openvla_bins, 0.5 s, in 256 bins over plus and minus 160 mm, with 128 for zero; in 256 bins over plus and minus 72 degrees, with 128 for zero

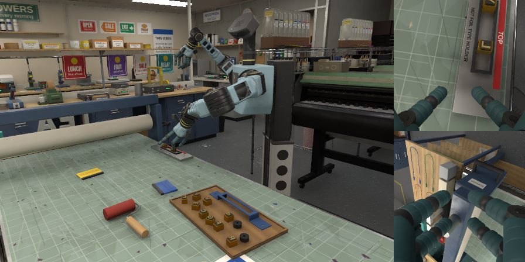R -111 -418 1795, -50 74 44, 65 66 -38, 18, tips 19 -17 131, 19 17 131, -19 17 131, -19 -17 131. L -109 61 1418, -41 69 60, 69 -21 70, 112, tips 19 92 115, 19 -92 115, -19 -23 131, -19 23 132. Base. Camera 514, -3 -97 -26

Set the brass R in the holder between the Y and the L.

128 128 128 128 128 128 41 128 128 128 128 128 128 128 128 128 128 128 128 154 152 37 127 108 122 255 128 128 128 128 128 128 128 128 128 128 128 128 128 128 128
